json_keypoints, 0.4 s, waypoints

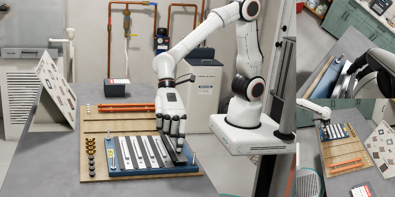R 464 257 74, 0 0 -100, 0 100 0, 82, tips 22 -4 177, 21 135 178, 9 64 89, -15 61 80, -31 60 72. Base. Camera 796 1361 645, -19 -92 -34, -98 18 5
{"arm": {"points": [464.3, 257.1, 194.5, 464.2, 205.8, 74.5, 463.9, 308.2, 74.4], "thumb": [21.6, -3.7, 176.8], "index": [21.0, 135.5, 178.3], "middle": [9.1, 64.4, 89.3], "ring": [-14.5, 60.6, 80.0], "little": [-31.3, 59.5, 72.5]}, "base": [0.0, 0.0, 0.000]}

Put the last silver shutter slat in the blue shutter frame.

{"arm": {"points": [464.4, 256.3, 191.7, 464.4, 213.1, 71.5, 464.2, 300.4, 71.8], "thumb": [22.0, 18.4, 178.7], "index": [22.5, 114.7, 180.9], "middle": [9.1, 64.5, 89.3], "ring": [-14.7, 60.2, 80.0], "little": [-30.7, 59.5, 72.6]}}
